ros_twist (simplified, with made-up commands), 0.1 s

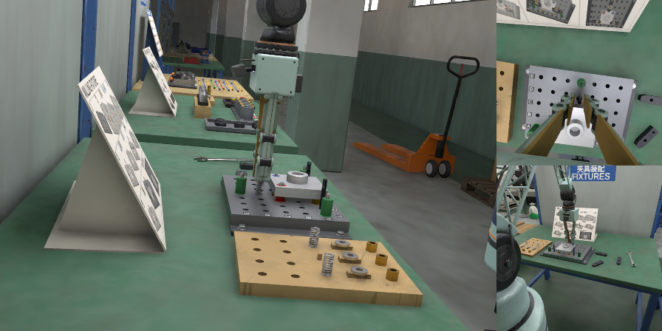R 769 110 79, 0 0 -100, 0 -100 0, 23. Camera 944 1317 351, -12 -97 -22, -99 10 10

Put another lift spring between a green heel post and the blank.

twist: {linear: {x: 0.001, y: 0.026, z: 0.145}, angular: {x: 0.00, y: -0.02, z: -0.09}}
gripper: {position: 0.023}
